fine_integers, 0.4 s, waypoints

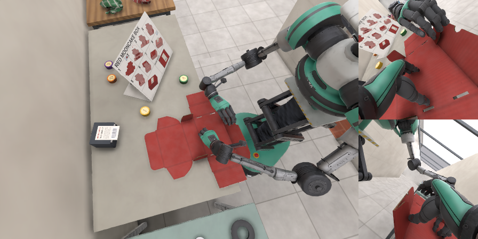R 415 -14 846, -21 65 -73, -21 70 68, 74, tips 14 3 124, 21 92 126, 4 92 125, -13 92 122, -27 91 108. L 532 72 796, 1 -2 -100, -10 100 -2, 86, tips 15 6 125, 20 -92 128, 4 -100 125, -12 -100 122, -28 -99 105. Base. Camera 717 282 1639, -6 -40 -91, -98 22 -3
41465,-1420,84626,4214,-27866,-10953,7435,1359,275,12434,2092,9208,12564,416,9212,12526,-1252,9222,12195,-2708,9148,10833,53249,7180,79601,-1532,31246,-281,8634,1482,575,12463,2018,-9153,12789,358,-9964,12496,-1244,-10037,12181,-2757,-9905,10512,0,0,0

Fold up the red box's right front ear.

41678,-1381,84450,4138,-27829,-10971,7540,1664,179,12433,2087,9157,12559,419,9231,12527,-1249,9241,12194,-2777,9412,10757,53482,7176,79395,-1532,31246,-284,6435,1485,-530,12664,2117,-9445,12690,367,-9872,12576,-1238,-9997,12177,-2789,-9980,10452,-2,-1,-1
